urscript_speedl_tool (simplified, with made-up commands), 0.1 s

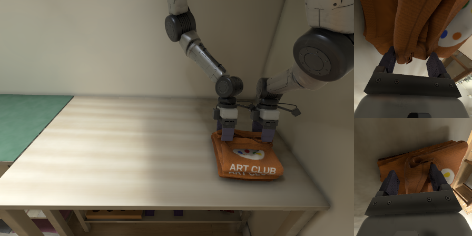R 332 444 540, 0 95 -31, 0 -31 -95, 71. L 191 443 541, 0 95 -31, 0 -31 -95, 72. Base. Camera 1308, 2 57 82, 100 -3 0

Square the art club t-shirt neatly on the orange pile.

right: speedl(in_tool([0.003, 0.008, -0.003, 0.08, 0.02, 0.01]), a=5)
right: rq_move(61)
left: speedl(in_tool([0.000, 0.003, -0.005, 0.10, -0.02, -0.01]), a=5)
left: rq_move(60)
set_base([0.000, 0.000, 0.00])
